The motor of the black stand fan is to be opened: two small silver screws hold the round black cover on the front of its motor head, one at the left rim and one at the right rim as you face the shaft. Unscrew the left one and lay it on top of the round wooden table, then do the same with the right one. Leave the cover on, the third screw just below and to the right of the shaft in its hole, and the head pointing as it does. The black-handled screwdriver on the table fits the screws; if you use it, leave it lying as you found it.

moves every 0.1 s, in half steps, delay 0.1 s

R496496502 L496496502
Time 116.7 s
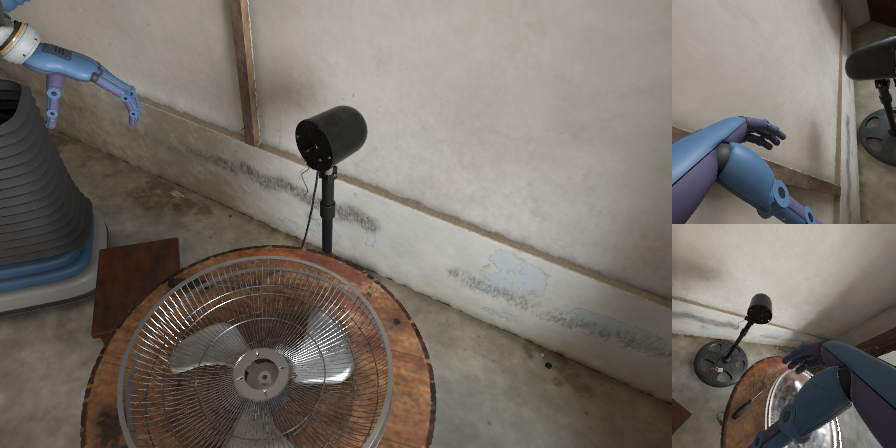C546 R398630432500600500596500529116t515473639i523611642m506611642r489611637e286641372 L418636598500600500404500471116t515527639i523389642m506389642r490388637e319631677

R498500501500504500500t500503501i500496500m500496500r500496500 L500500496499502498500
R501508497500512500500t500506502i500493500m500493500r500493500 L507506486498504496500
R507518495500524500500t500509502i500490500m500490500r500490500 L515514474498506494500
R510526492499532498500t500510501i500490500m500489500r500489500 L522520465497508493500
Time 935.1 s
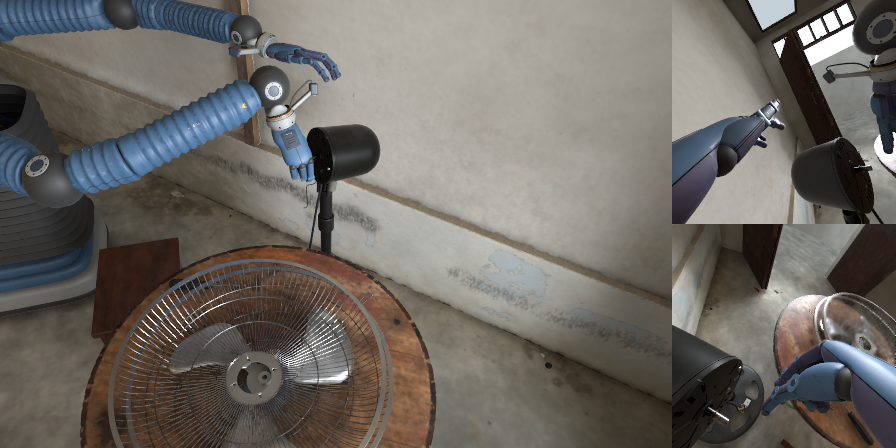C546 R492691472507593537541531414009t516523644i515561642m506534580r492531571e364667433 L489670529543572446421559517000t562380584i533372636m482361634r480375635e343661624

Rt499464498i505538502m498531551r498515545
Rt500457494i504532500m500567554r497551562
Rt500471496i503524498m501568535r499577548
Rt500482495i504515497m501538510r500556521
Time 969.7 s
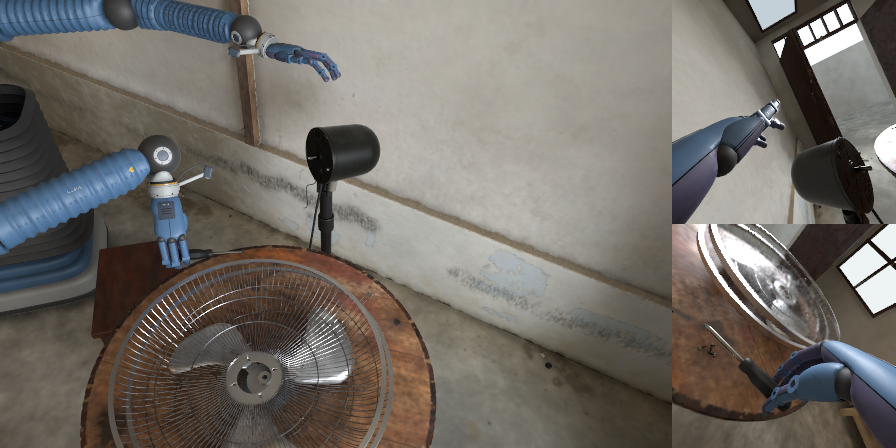C546 R423718423495600501521502402022t515524645i523561642m506560643r490560637e315671381 L489670529543572446421559517000t562380584i533372636m482361634r480375635e343661624

R495546483498510496500 L494496502
R497528488499508498500
R498514490500508500500
R499506492500510500500
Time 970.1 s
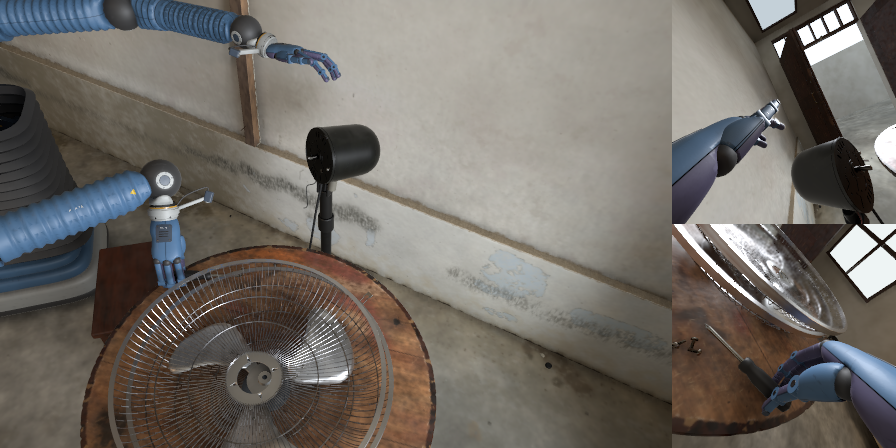C546 R422730418498600500512501401022t515524645i523561642m506560643r490560637e312673380 L489670529543572446421559517000t562380584i533372636m482361634r480375635e343661624

R500502496500510500500
R500500496500508500500
R500498496499506498500
L494494500
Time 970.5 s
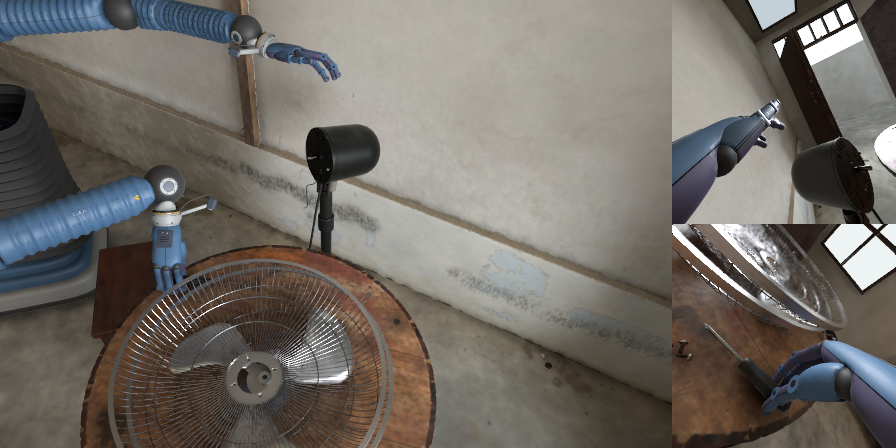C546 R422732417498600501505501400022t515524645i523561642m506560643r490560637e313673380 L489670529543572446421559517000t562380584i533372636m482361634r480375635e343661624

hold
hold
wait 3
R500496500
hold
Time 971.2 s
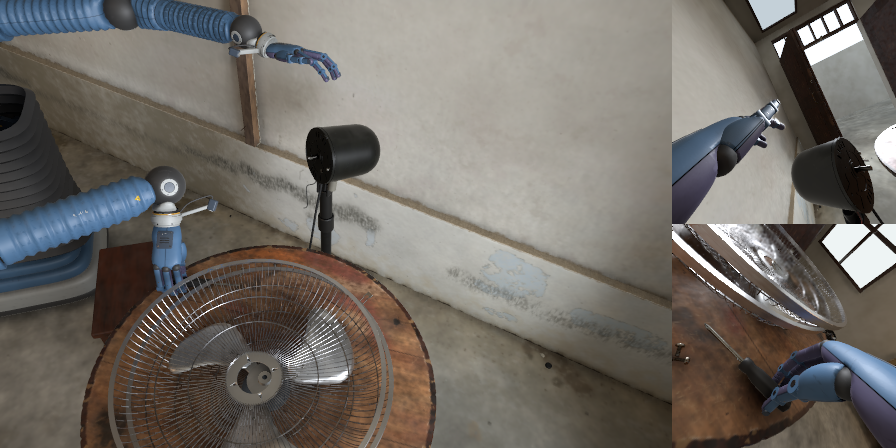C546 R422732416499600500504500400022t515524645i523561642m506560643r490560637e313673380 L489670529543572446421559517000t562380584i533372636m482361634r480375635e343661624

hold
R499494503
hold
hold
R498496501
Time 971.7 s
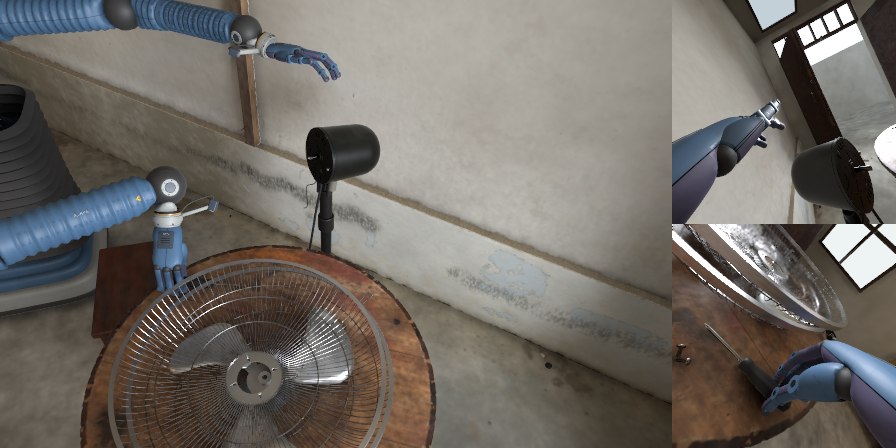C546 R423732416499600500504500400022t515524645i523561642m506560643r490560637e313673380 L489670529543572446421559517000t562380584i533372636m482361634r480375635e343661624

R498498501
R498502501
R496502502
R496502502
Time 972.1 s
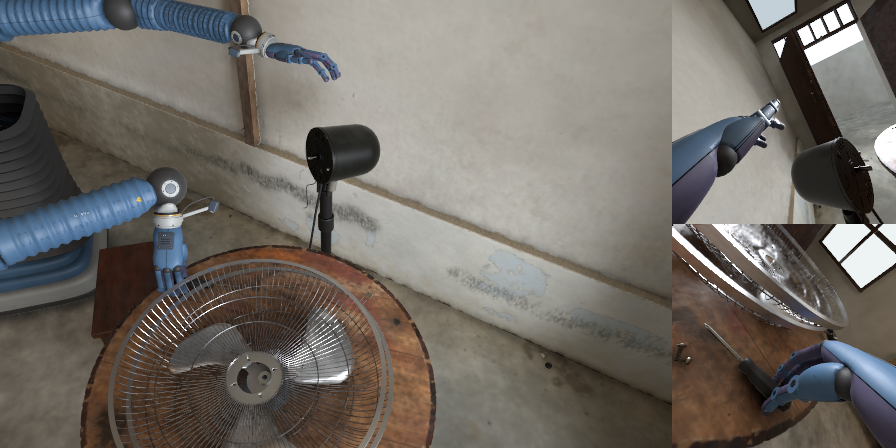C546 R423733416499600500504500400022t515524645i523561642m506560643r490560638e313673381 L489670529543572446421559517000t562380584i533372636m482361634r480375635e343661624

R498502501
R498494501t503529497i498485495 L494496502
hold
hold
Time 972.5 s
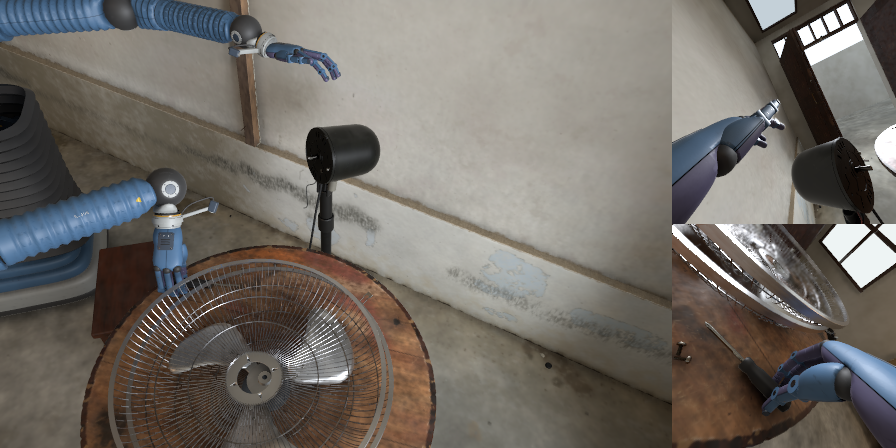C546 R422733416499600500504500400022t515524645i523561642m506560643r490560638e313674380 L489671529543572446421559517000t562380584i533372636m482361634r480375635e343661624

hold
hold
hold
R498496501t502526498i498486495m500493497r500496499
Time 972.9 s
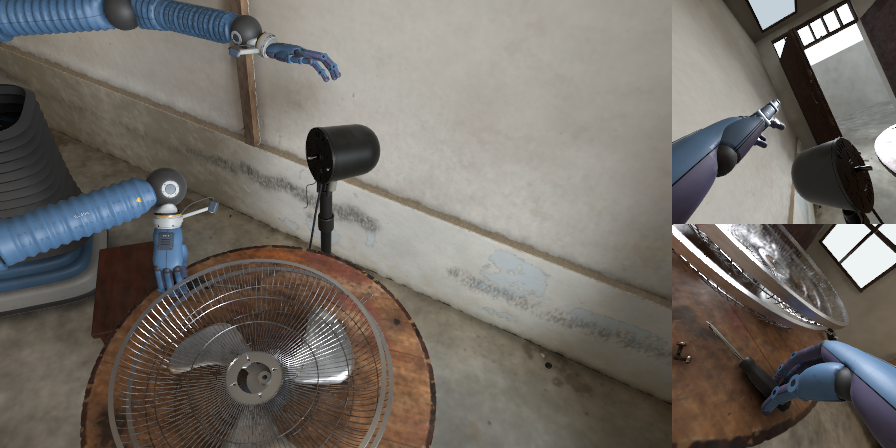C546 R422733416499600500504500400022t515524645i523561642m506560643r490560638e313674380 L489670529543572446421559517000t562380584i533372636m482361634r480375635e343661624

Rt501512500i499494498m500497499r500498499
Rt500499500i500501500m499500500r500501500
Rm500501500
Rr500501500
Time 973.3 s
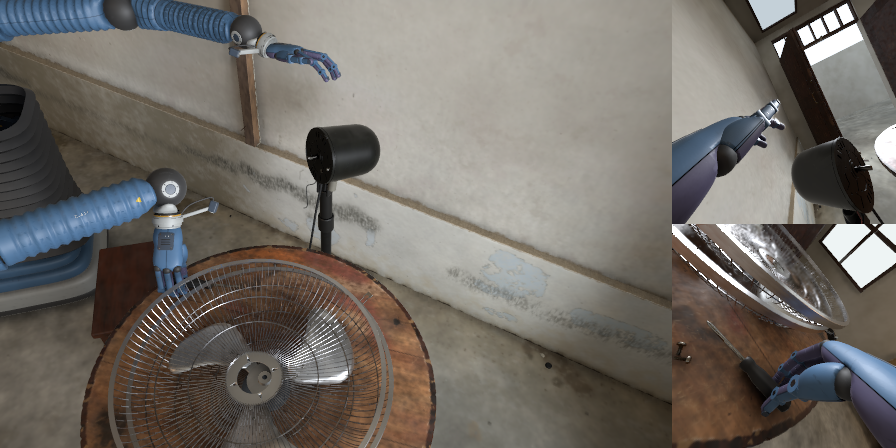C546 R423733416499600500504500400025t515522645i523563643m505561643r490561638e313674380 L489670529543572446421559517000t562380584i533372636m482361634r480375635e343661624

Rt500500501i500501500m500501500r500501500
Rt500499500i500502500m500502500r500502500
Rt500495500i500506500m500506499r500506500
Rt500490499i500508500m500509499r500509500
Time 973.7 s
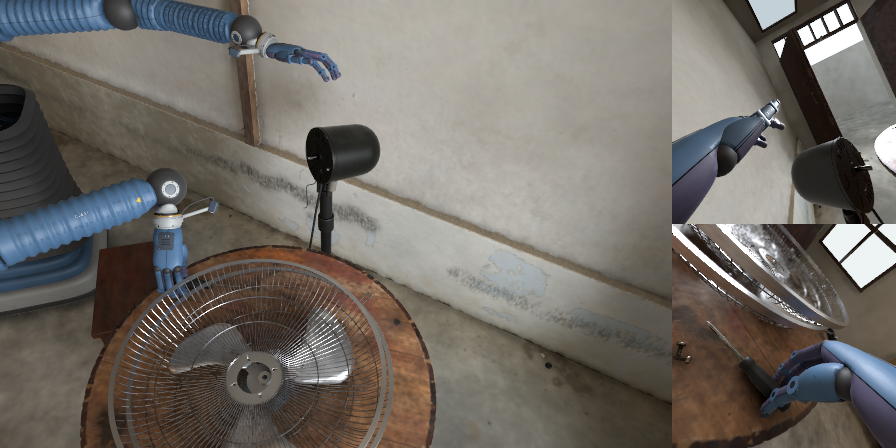C546 R423733416499600500504500400028t515521645i523565643m505563643r490563638e313674380 L489670529543572446421559517000t562380584i533372636m482361634r480375635e343661624

Rt500490499r500508500
Rt500494500i500503500
hold
hold
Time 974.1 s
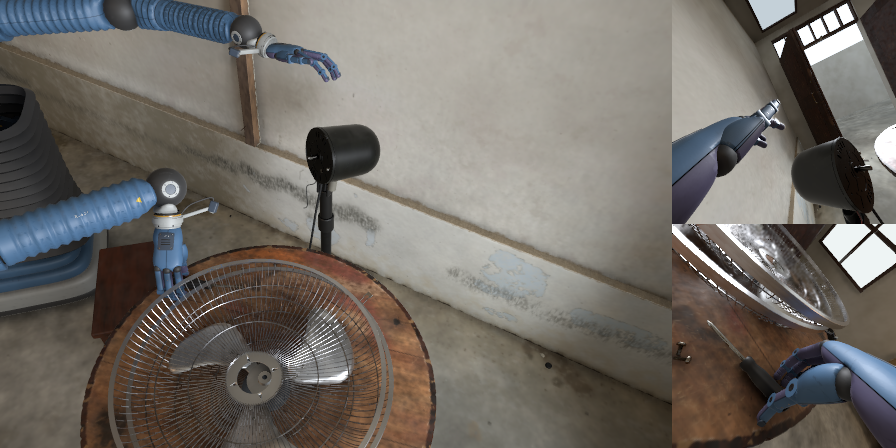C546 R423733416499600500504500400046t515511644i523572643m505571642r490572638e313674380 L489670529543572446421559517000t562380584i533372636m482361634r480375635e343661624

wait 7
R498474501
R499448503
R505420511
R515406520502498499500
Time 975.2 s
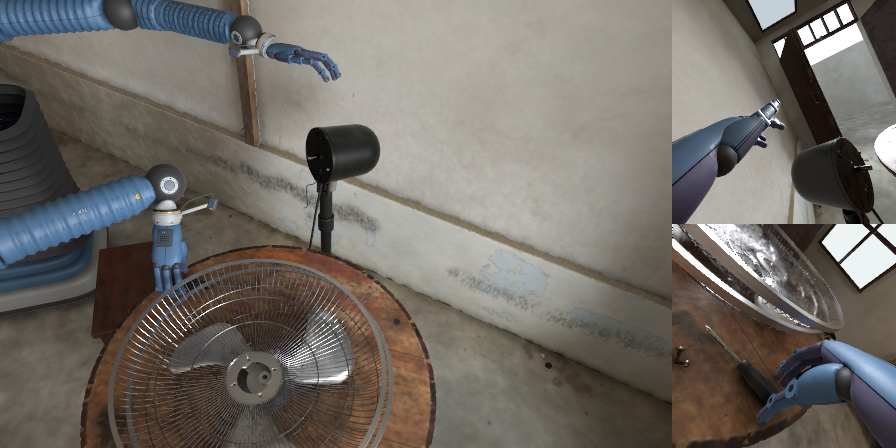C546 R423729416499600500504501400046t515511645i523572643m505572642r490572638e313673380 L489671529543572446421559517000t562380584i533372636m482361634r480375635e343661624

R535414542506494498500m501500500
R549432562507492497500
R558442571507492495500e563484543
R558442571508492494500e565480547
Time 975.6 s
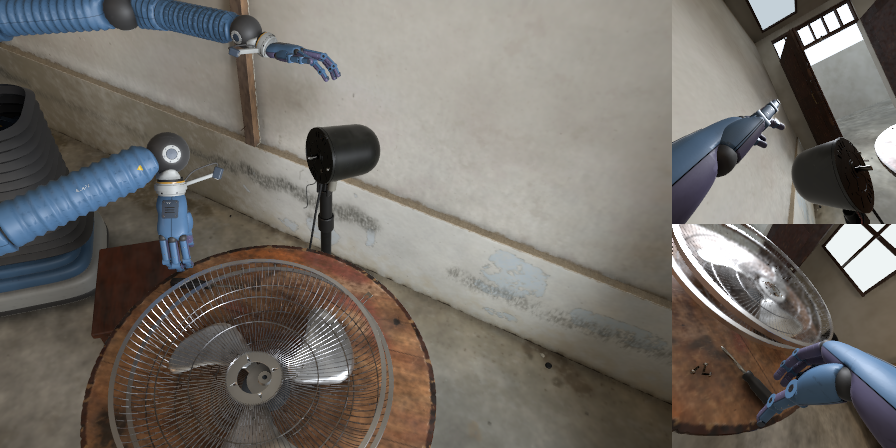C546 R430712425500600504507504400046t515511645i523572643m506572642r490572638e321671385 L489670529543572446421559517000t562380584i533372636m482361634r480375635e343661624

R561444570510492492500e560486547
R564452567510490492500e562490550
R573460563511488491500e561488553
R580466558513488490500e556490553
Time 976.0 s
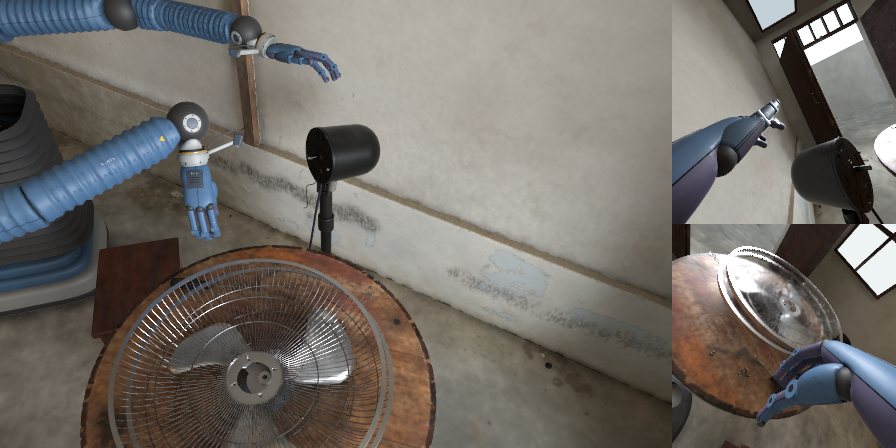C546 R444702440504599511514510401046t515511645i523572643m506572642r490572638e333667394 L489671529543572446421559517000t562380584i533372636m482361634r480375635e343661624

R586474556513488490500e555496555
R587478555513486490500e557498559
R587476555513486490500e553498560
R586472556515486489500e552496563
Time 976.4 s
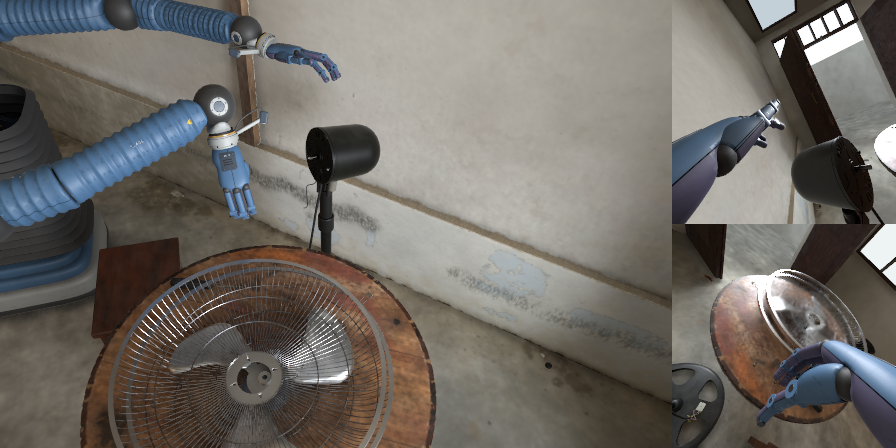C546 R462697452508597521524518405046t515511645i523572643m506571642r490572638e345664406 L490671529543572446421559517000t562380584i533372636m482361634r480375635e343661624

R584474556515488489500
R585478554513488488500
R579478550511488489500
R570478543511490491500
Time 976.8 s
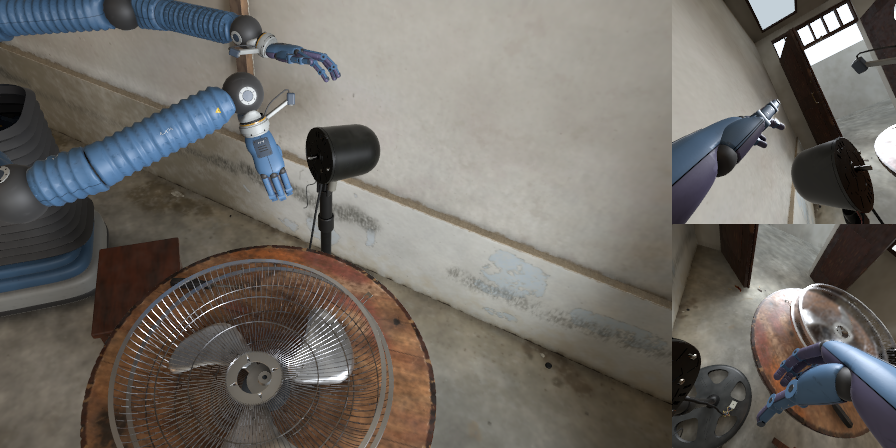C546 R481692464512594532534526410046t515511645i523572643m506571642r490572638e355663419 L489671529543572446421559517000t562380584i533372636m482361634r480375635e343661624

R552482533510492492500e536498556
R535488522506494493500e523498540
R515492511
hold
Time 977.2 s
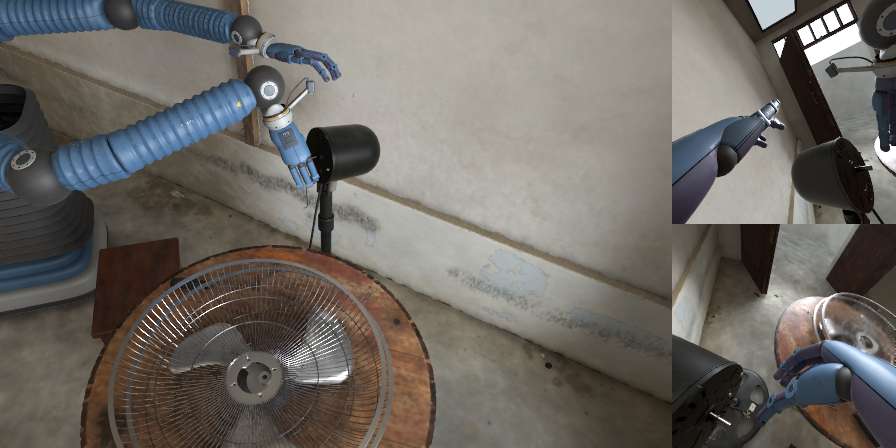C546 R494689472514591539541531414046t515511645i523572643m506571642r490572638e362661429 L490670529543572446421559517000t562380584i533372636m482361634r480375635e343661624

R498496501 L494496500
hold
hold
R496494502t500499500i500501500m500499499
Rt500491500i499511502m499489495r499494497
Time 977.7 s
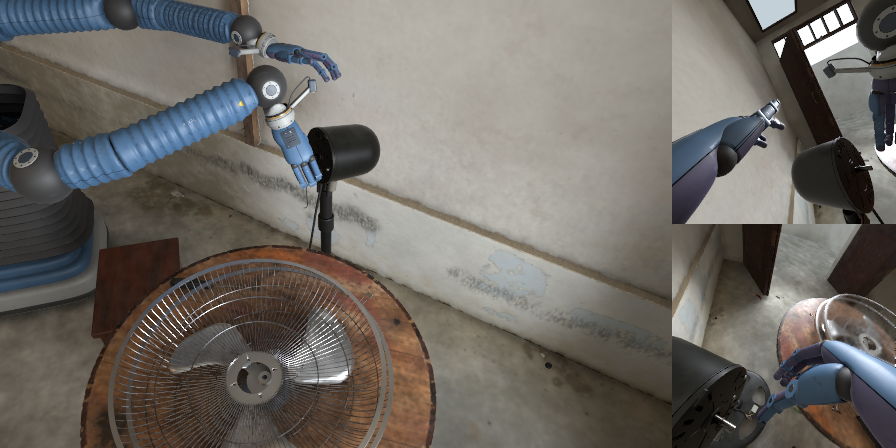C546 R494689472514591539542530414046t515511645i523572643m506571642r490572638e362661430 L490670529543572446421559517000t562380584i533372636m482361634r480375635e343661624

Rt500480499i496525502m499472474r499476483
Rt500471497i493533500m500465454r500463460 L493496503
Rt500473495i493527497m500476449r502467447
Rt500480494i496515497m501491466r502484453
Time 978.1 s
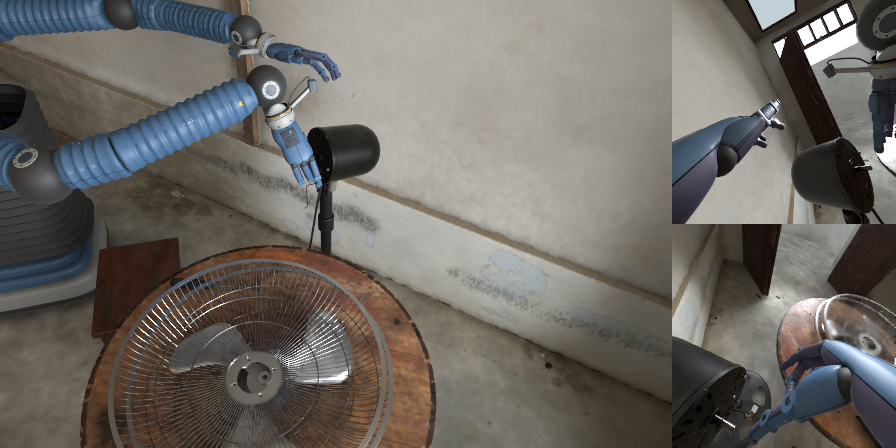C546 R494689472514591539542530414066t515488644i518601644m505538606r490539608e362661430 L489671529543572446421559517000t562380584i533372636m482361634r480375635e343661624

Rt500489496i498506499m501500486 L494494500
Rm501500495
Rr500501497
Rt500507502i500496500
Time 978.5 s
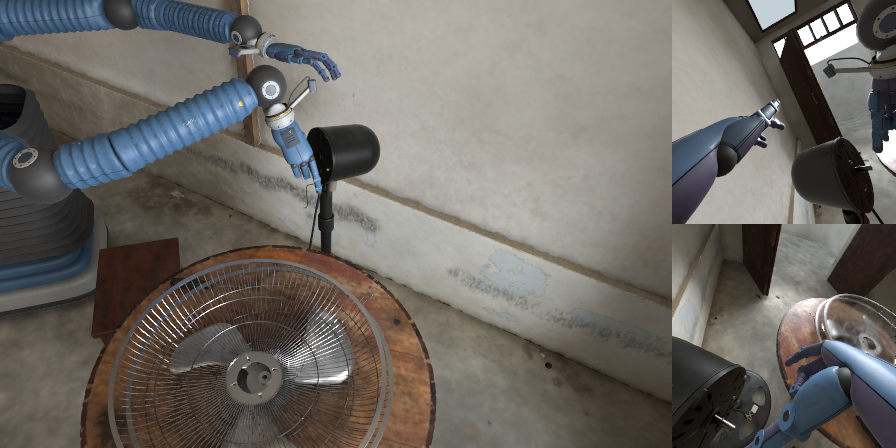C546 R494689472514591539542530414085t515473639i515611643m507534582r491531572e362661430 L489670529543572446421559517000t562380584i533372636m482361634r480375635e343661624

Rt500511503i500492500
Rt500512502i500490500
Rt500510503i500490500
Rt500509502i500490500
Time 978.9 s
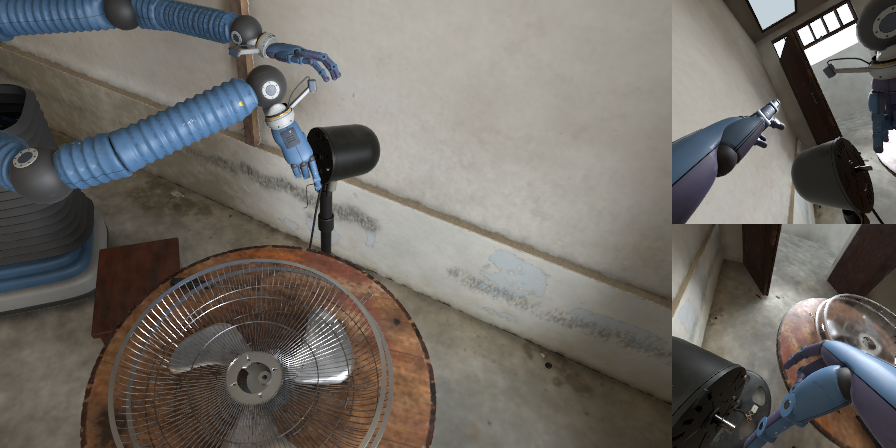C546 R494689472514591539542530414069t515484641i515602643m507534581r491532571e362661430 L489670529543572446421559517000t562380584i533372636m482361634r480375635e343661624

Rt500511500i500489499
Rt500511499i500489500
Ri500489500
Rt499501499i500490500
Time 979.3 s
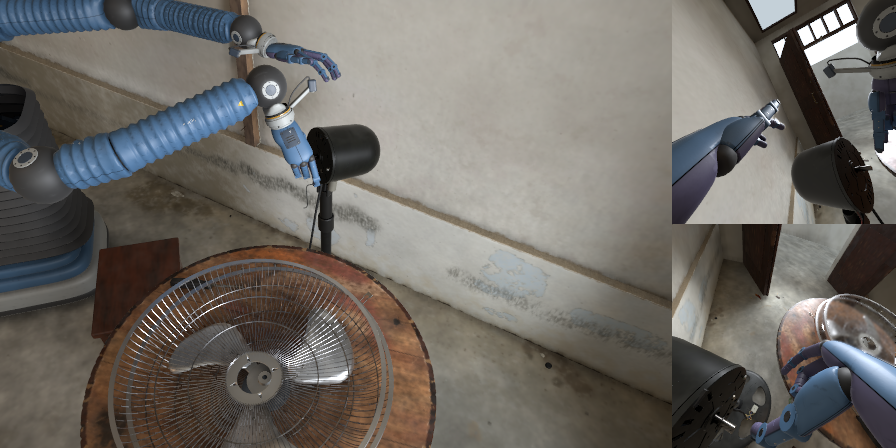C546 R494689472514591539542530414049t515498643i515588642m507534581r491532571e362661430 L489670529543572446421559517000t562380584i533372636m482361634r480375635e343661624

Rt500503498i500489500
Rt500505499i500489500
Rt500506501i500489500
Rt500508501i500489500
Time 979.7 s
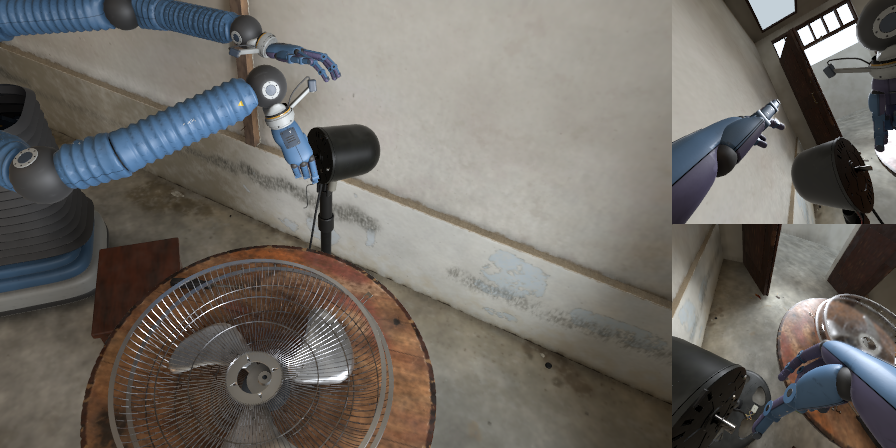C546 R494689472514591539542530414040t515499643i515574642m507534581r491532571e362661430 L489670529543572446421559517000t562380584i533372636m482361634r480375635e343661624

Rt500510501i500489500
Rt500511501i500489500
Rt499512501i500494500
Rt499512501i500494500m500499500
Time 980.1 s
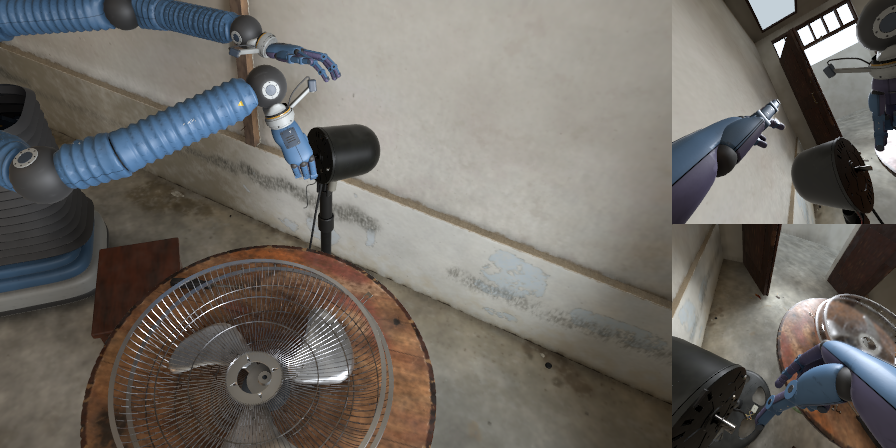C546 R494689472514591539542530414024t516509644i515561642m507536580r491532571e362661430 L489670529543572446421559517000t562380584i533372636m482361634r480375635e343661624

Rt499511500i500496500
Rt499511500
Rt498511500
Rt498501500i500497499r500500499
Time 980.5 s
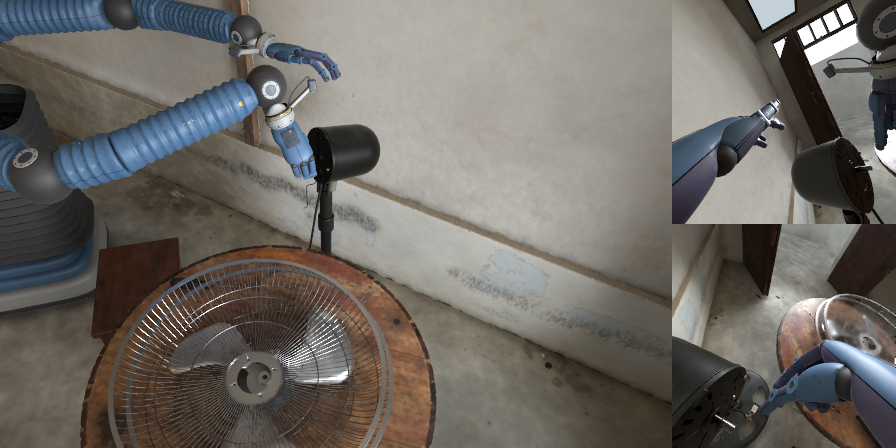C546 R494689472514591539542530414012t517519645i515556643m507536580r491532571e362661430 L489670529543572446421559517000t562380584i533372636m482361634r480375635e343661624

Rt498502500i500495498m500498497r500500497
Rt498502500i500499500m500498500r501500500
Ri500502501m500498501r500500501
hold
Rt499504499i500501500
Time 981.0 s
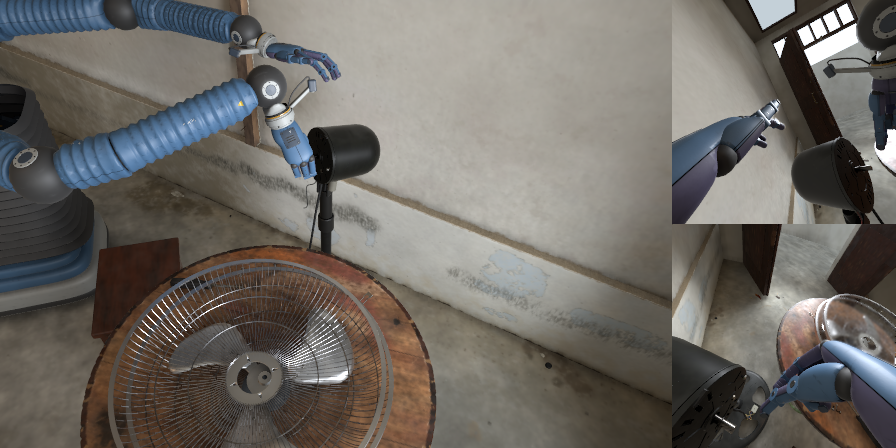C546 R494689472514591539542530414010t516521645i515555642m506536580r491532570e362661430 L489670529543572446421559517000t562380584i533372636m482361634r480375635e343661624

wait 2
Rt499501500i500499500
Rt498504500i500496499m500499498r500500498
Rt498501500i499500500m500499500r500499500
Rt499502499i500499499r500499500
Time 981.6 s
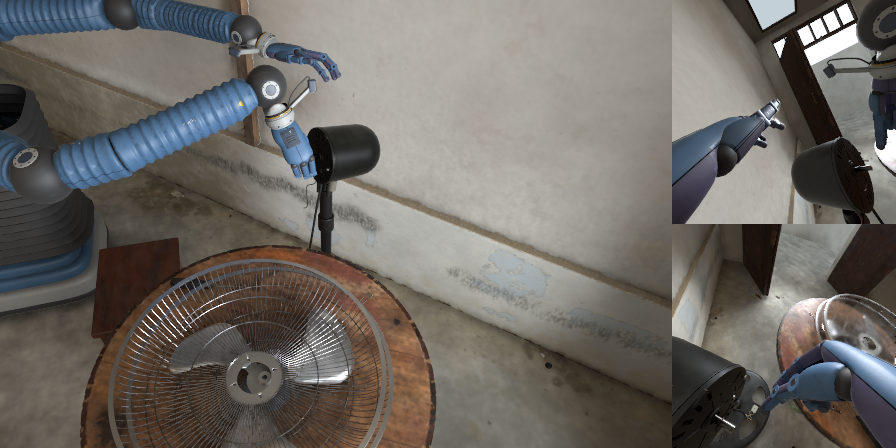C546 R494689472514591539542530414004t516525645i515554642m506535580r491532570e362661430 L489670529543572446421559517000t562380584i533372636m482361634r480375635e343661624

Rt499502499i500502501m500499501r500500501
Ri500501500m500499501
Rm500499501
Rm500499501
Rt499499499
Rm500499501
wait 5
Rt499498498
hold
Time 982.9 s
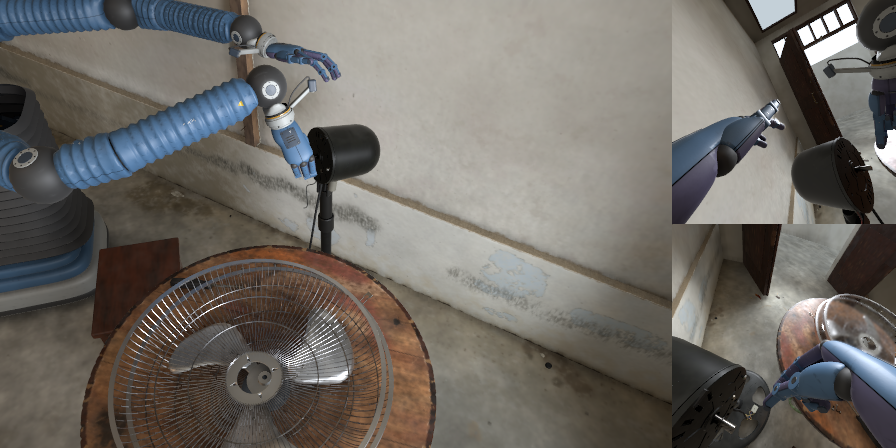C546 R494689472514591539542530414001t517529644i515555642m506535581r491531571e362661430 L489670529543572446421559517000t562380584i533372636m482361634r480375635e343661624

hold
hold
hold
R502498504t499493499i500502500
R507500506t499492499i500503500
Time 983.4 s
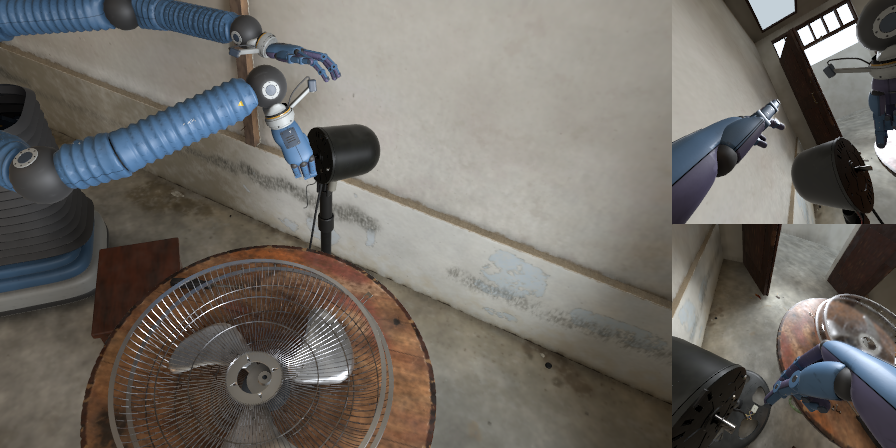C546 R494689472514591539542530414000t517533644i515555642m506535581r491531571e362661430 L489670529543572446421559517000t562380584i533372636m482361634r480375635e343661624

R514504507
R518506508t498494499
R522508511
R520508511
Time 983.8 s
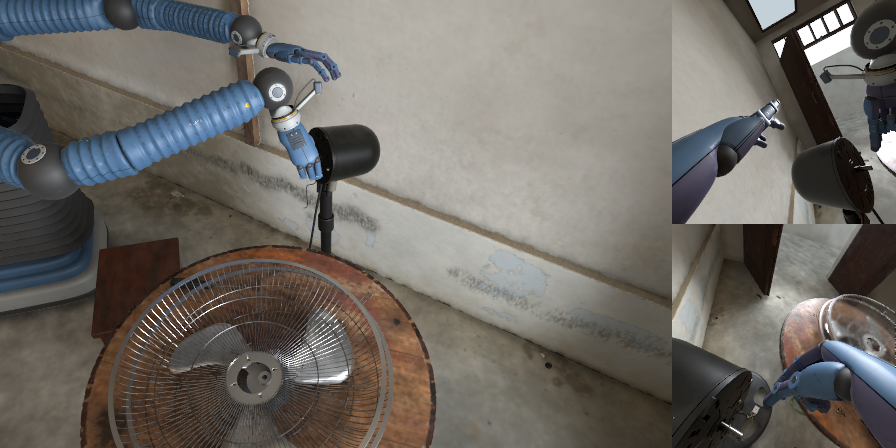C546 R498691474514591539542531414002t517530644i515558642m506535582r491531571e364661433 L489671529543572446421559517000t562380584i533372636m482361634r480375635e343661624

R517506510
R516504508
R512502508
R506500504
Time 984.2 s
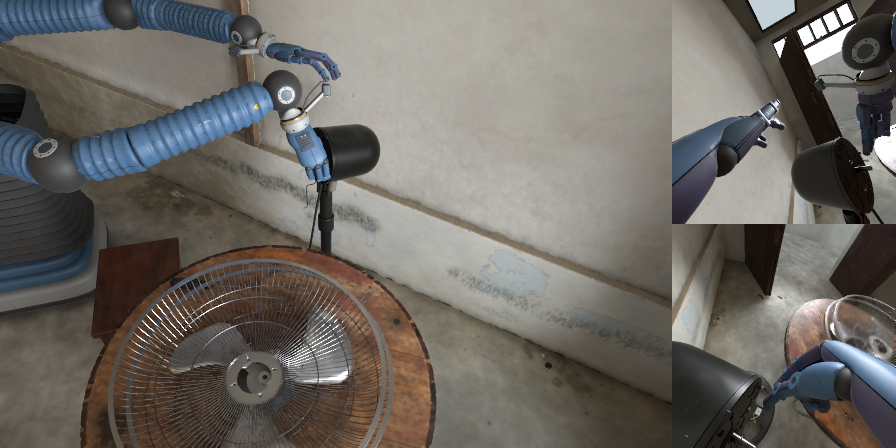C546 R503693475514591539542531414002t517530644i515558642m506535582r491531571e367662439 L489670529543572446421559517000t562380584i533372636m482361634r480375635e343661624

R502498504
R499496503
hold
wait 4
R499494503499494503500
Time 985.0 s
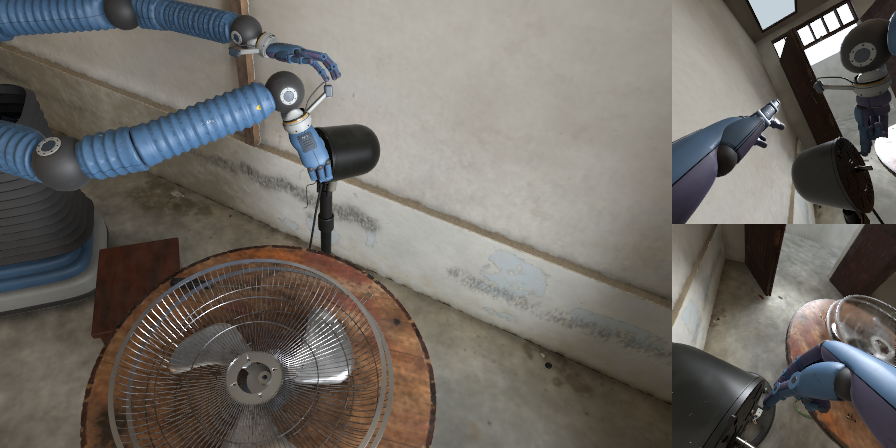C546 R504694476514591539542530414002t517530644i515558642m506535582r491531571e368662441 L489670529543572446421559517000t562380584i533372636m482361634r480375635e343661624

R500494504500490504500
R500494506499488507500
R502494504499488507500
R502494506
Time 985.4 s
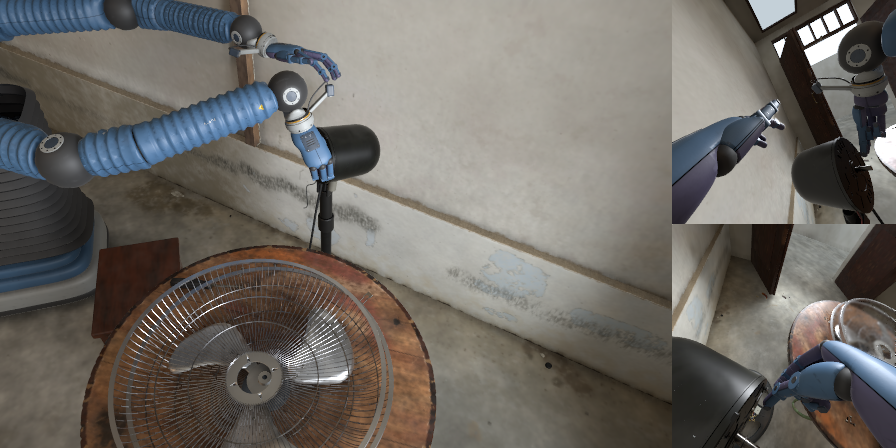C546 R504694476509591540546531417002t517530644i515558642m506535582r491531571e369661443 L489670529543572446421559517000t562380584i533372636m482361634r480375635e343661624

R502494506
R502496504
R502496504
R501496502
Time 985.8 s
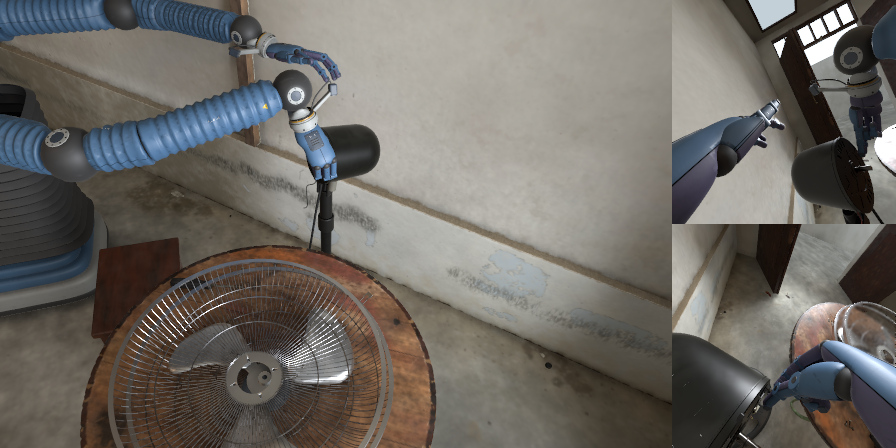C546 R505694477506592540548532418002t517530644i515558642m506535582r491531571e370661447 L489670529543572446421559517000t562380584i533372636m482361634r480375635e343661624

R501494502
R499494503
hold
hold
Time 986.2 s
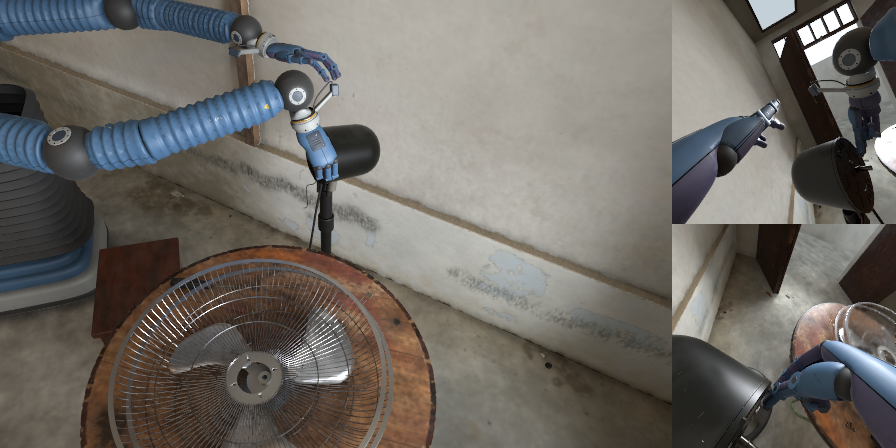C546 R506694477506592540548532418002t517530644i515558642m506535582r491531571e371661448 L489670529543572446421559517000t562380584i533372636m482361634r480375635e343661624

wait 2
R497494503
R499494503
R500494504
hold
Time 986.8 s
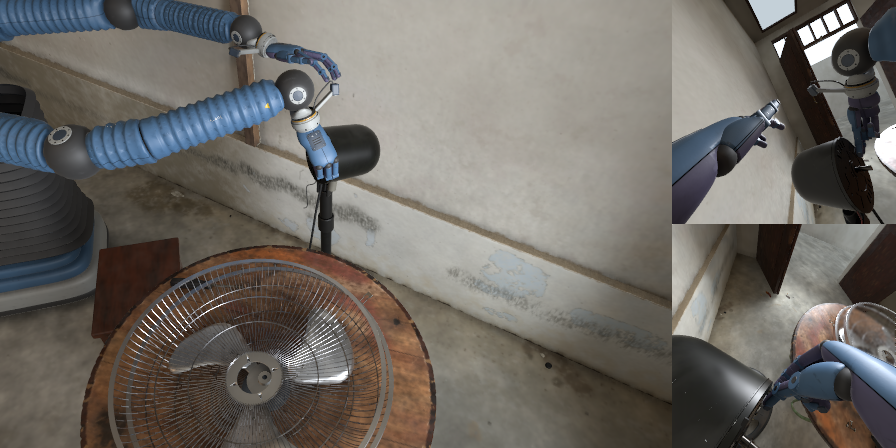C546 R506694477506592540548532418002t517530644i515558642m506535582r491531571e371661448 L489670529543572446421559517000t562380584i533372636m482361634r480375635e343661624

R497494503
Rt499494499
R495494504t498493499
hold
hold
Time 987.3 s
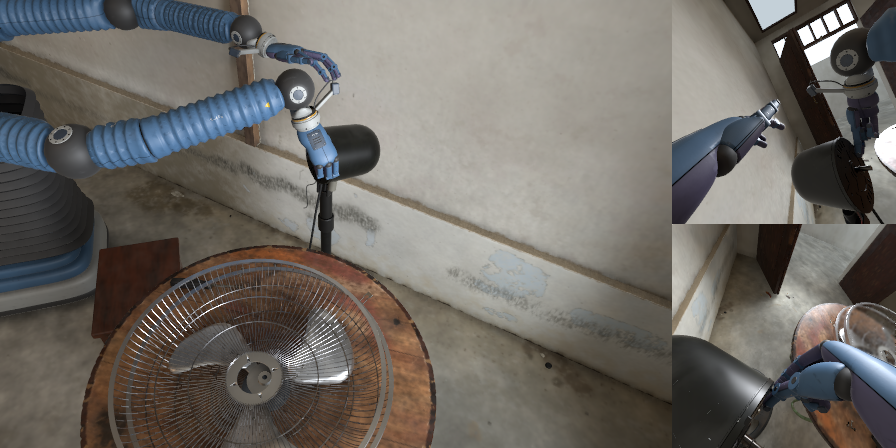C546 R506694478506592540548532418003t516528644i515558642m506535582r491531571e371661449 L489670529543572446421559517000t562380584i533372636m482361634r480375635e343661624

R496496502t499496498
Rt499497498
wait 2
Rt499493499
Rt498492499
Rt498491499
Rt498494498
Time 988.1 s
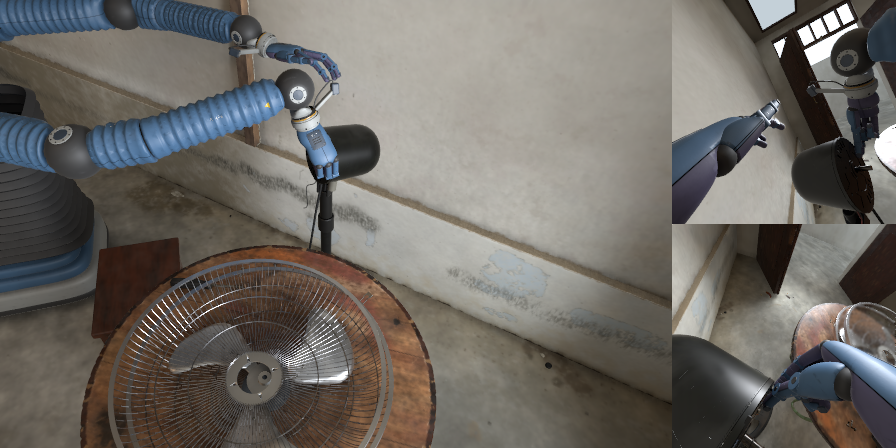C546 R506694478506592540548532418004t516527644i515558642m506535582r491531571e371661449 L489670529543572446421559517000t562380584i533372636m482361634r480375635e343661624

Rt499497498
Rt500505499
Rt500505499
Rt500505499
Rt500505499
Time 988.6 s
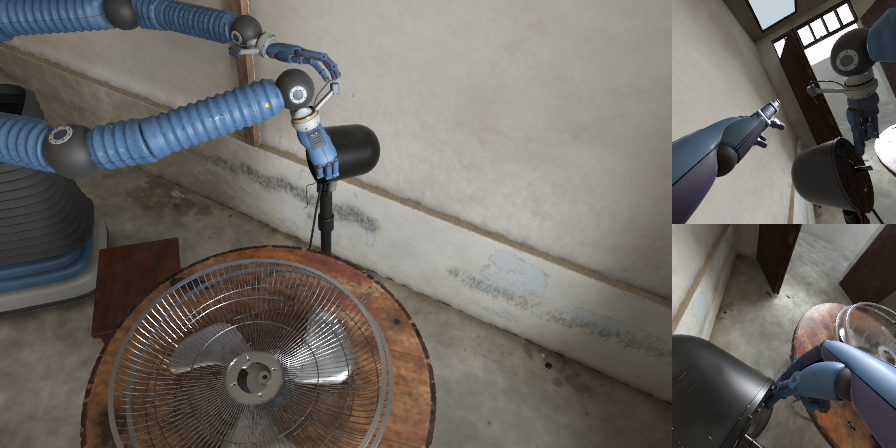C546 R506694478506592540548532418000t517532644i515558642m506535582r491531571e371661449 L489670529543572446421559517000t562380584i533372636m482361634r480375635e343661624

Rt500505499m500499499
Rt500505500
Rt500505500
Rt500505500
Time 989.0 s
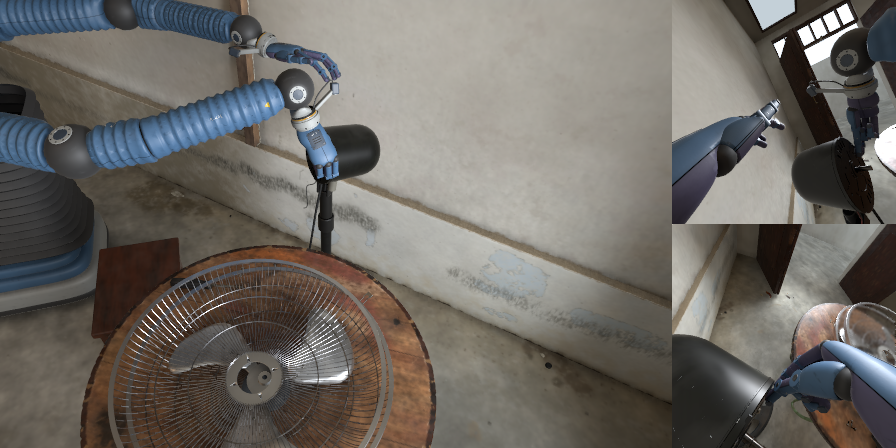C546 R506694478506592540548532418000t517535644i515558642m506535581r491531571e371661449 L489670529543572446421559517000t562380584i533372636m482361634r480375635e343661624

hold
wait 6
Rt500504499
R496494502
Rt500504500
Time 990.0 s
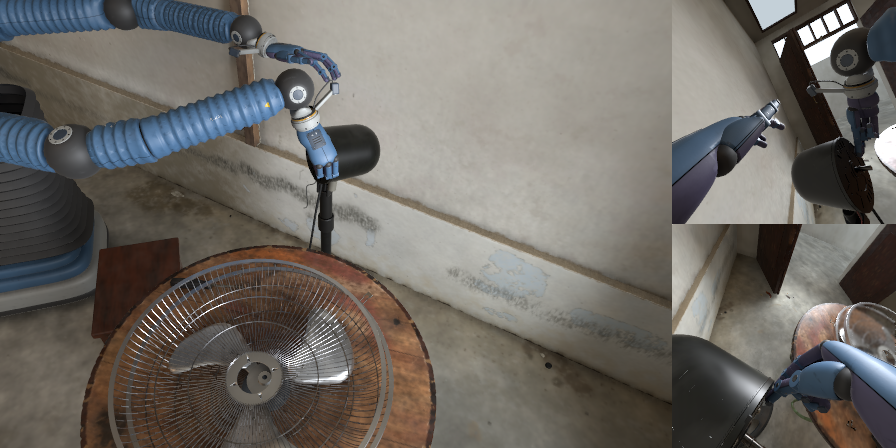C546 R506694478506592540548532418000t517535644i515558642m506535581r491531571e371661449 L489670529543572446421559517000t562380584i533372636m482361634r480375635e343661624

hold
R497494503
hold
hold
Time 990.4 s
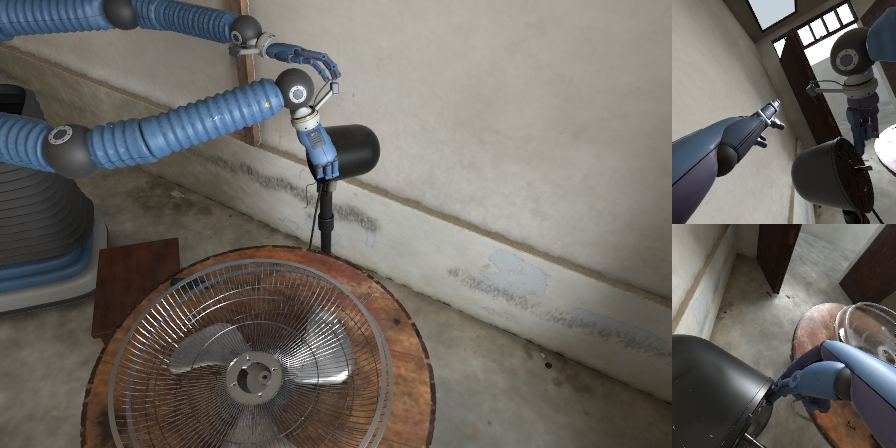C546 R506694478506592540548532418000t517536644i515559642m506535581r491531571e371661449 L489670529543572446421559517000t562380584i533372636m482361634r480375635e343661624

Ri500499500
hold
hold
hold
hold
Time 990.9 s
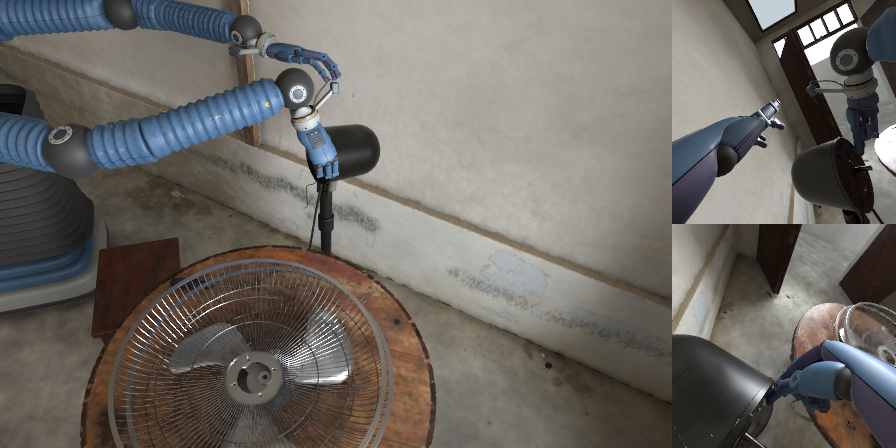C546 R506694478506592540548532418000t517536644i515559642m506534581r491531571e371661449 L489670529543572446421559517000t562380584i533372636m482361634r480375635e343661624

R496494500
hold
hold
hold
